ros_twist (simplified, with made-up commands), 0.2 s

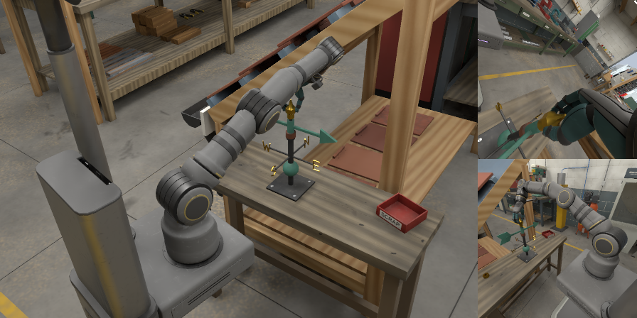R 549 128 1043, 2 1 -100, -41 91 0, 22, tips 14 22 104, 19 59 105, 3 56 105. Base. Camera -363 -721 1758, 51 63 -58, 74 -67 -6

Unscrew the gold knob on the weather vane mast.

twist: {linear: {x: -0.003, y: 0.014, z: 0.000}, angular: {x: -0.03, y: 0.06, z: -0.04}}
gripper: {position: 0.023}
thumb: {thumb_x: -0.001, thumb_y: -0.083, thumb_z: 0.021}
index: {index_x: 0.004, index_y: 0.046, index_z: 0.010}
middle: {middle_x: 0.001, middle_y: 0.026, middle_z: 0.006}
cmd_vel: {linear: {x: 0.000, y: 0.000}, angular: {z: 0.00}}
